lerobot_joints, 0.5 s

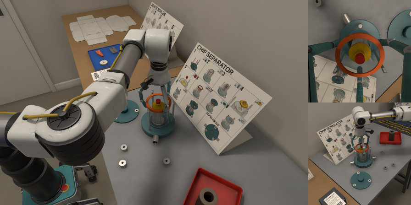R joints 94 35 -90 89 92 -91 -34, 654 -175 126, 0 0 -100, 4 100 0, 90, tips 0 -52 199, 45 26 199, -43 26 200. Torso joints 371. Base. Camera 421 -658 705, 28 64 -72, 91 -41 -1
{"j1.pos": 93.8, "j2.pos": 35.5, "j3.pos": -90.2, "j4.pos": 89.3, "j5.pos": 91.5, "j6.pos": -91.2, "j7.pos": -34.0, "grip.pos": 51, "thumb_x.pos": 0.0, "thumb_y.pos": -51.7, "thumb_z.pos": 198.9, "index_x.pos": 44.6, "index_y.pos": 25.7, "index_z.pos": 199.4, "middle_x.pos": -43.4, "middle_y.pos": 25.7, "middle_z.pos": 199.6, "t1.pos": 370.6, "forward.pos": 0.0, "left.pos": 0.0, "turn_left.pos": 0.0}

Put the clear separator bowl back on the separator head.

{"j1.pos": 93.0, "j2.pos": 35.5, "j3.pos": -91.2, "j4.pos": 89.2, "j5.pos": 90.9, "j6.pos": -89.7, "j7.pos": -34.0, "grip.pos": 52, "thumb_x.pos": 0.0, "thumb_y.pos": -53.2, "thumb_z.pos": 199.0, "index_x.pos": 45.7, "index_y.pos": 26.6, "index_z.pos": 199.3, "middle_x.pos": -44.6, "middle_y.pos": 26.3, "middle_z.pos": 199.4, "t1.pos": 373.0, "forward.pos": 0.0, "left.pos": 0.1, "turn_left.pos": 0.0}
